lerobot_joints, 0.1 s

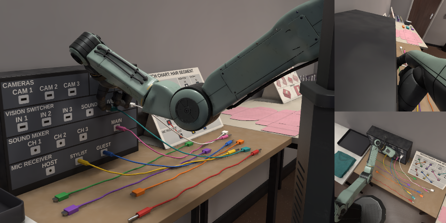R joints -70 46 72 -47 -108 103, 461 588 962, 29 27 -92, 72 -69 3, 4, tips 19 41 128, 30 73 131, 8 54 76, -13 52 68. Torso joints 580. Base. Camera -597 242 1205, 96 15 -22, 16 -99 0
{"j1.pos": -70.3, "j2.pos": 45.6, "j3.pos": 71.8, "j4.pos": -46.8, "j5.pos": -107.7, "j6.pos": 102.8, "grip.pos": 4, "thumb_x.pos": 19.4, "thumb_y.pos": 40.6, "thumb_z.pos": 127.8, "index_x.pos": 29.9, "index_y.pos": 73.1, "index_z.pos": 131.0, "middle_x.pos": 8.2, "middle_y.pos": 54.4, "middle_z.pos": 76.0, "ring_x.pos": -13.5, "ring_y.pos": 52.0, "ring_z.pos": 67.7, "t1.pos": 579.9, "forward.pos": 0.0, "left.pos": 0.0, "turn_left.pos": 0.0}

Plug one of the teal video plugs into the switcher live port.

{"j1.pos": -70.3, "j2.pos": 46.1, "j3.pos": 70.9, "j4.pos": -46.6, "j5.pos": -107.2, "j6.pos": 103.1, "grip.pos": 0, "thumb_x.pos": 27.8, "thumb_y.pos": 58.4, "thumb_z.pos": 118.9, "index_x.pos": 28.0, "index_y.pos": 54.4, "index_z.pos": 119.4, "middle_x.pos": 8.2, "middle_y.pos": 54.0, "middle_z.pos": 76.3, "ring_x.pos": -13.5, "ring_y.pos": 52.1, "ring_z.pos": 67.7, "t1.pos": 579.9, "forward.pos": 0.0, "left.pos": 0.0, "turn_left.pos": 0.0}
